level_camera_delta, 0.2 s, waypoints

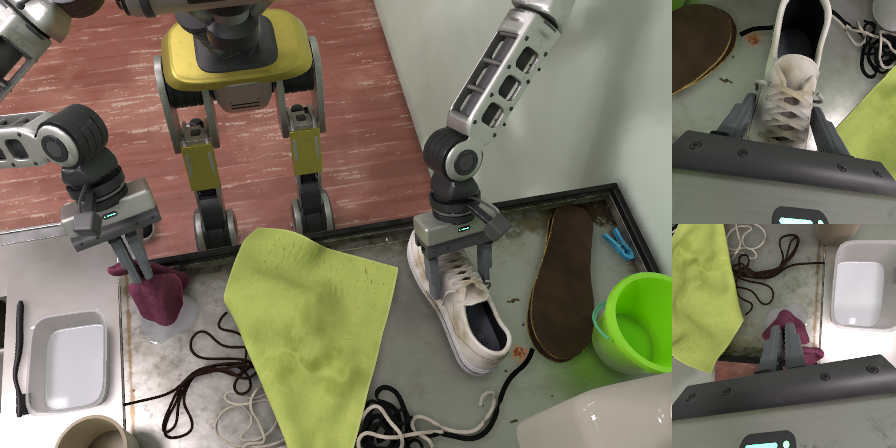R -243 746 301, 23 84 -49, -90 0 -43, 5. L 215 796 310, 18 82 -55, -95 0 -31, 69. Camera 1741, 3 89 45, 100 -4 0

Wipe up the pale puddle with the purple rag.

R507529481500500500502 L500500500499499501491
